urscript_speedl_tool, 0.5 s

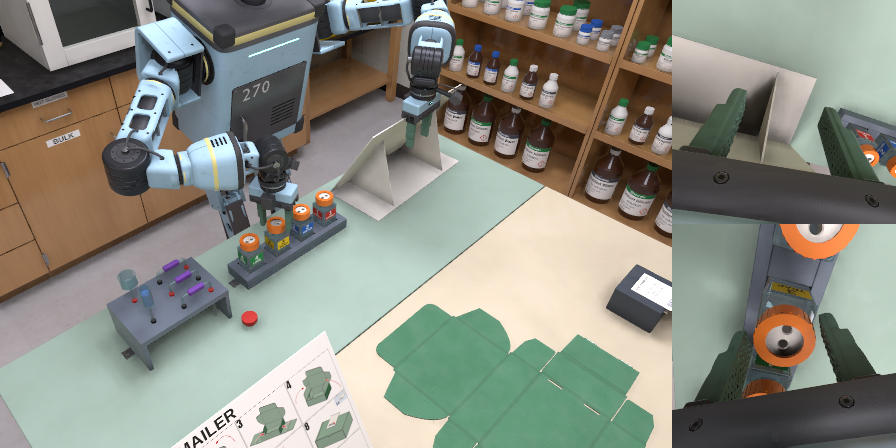R -137 927 1077, 0 100 1, 95 0 -31, 58. L 227 782 1262, 0 100 0, -62 0 -78, 62. Base. Camera 1044, 1 65 76, 100 -2 0

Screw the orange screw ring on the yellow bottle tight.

speedl(in_tool([0.001, 0.000, -0.001, 0.01, 0.00, -0.88]), a=5) # right
rq_move(213) # right
speedl(in_tool([0.000, 0.000, 0.000, 0.00, 0.00, 0.00]), a=5) # left
rq_move(110) # left
set_base([0.000, 0.000, 0.000])
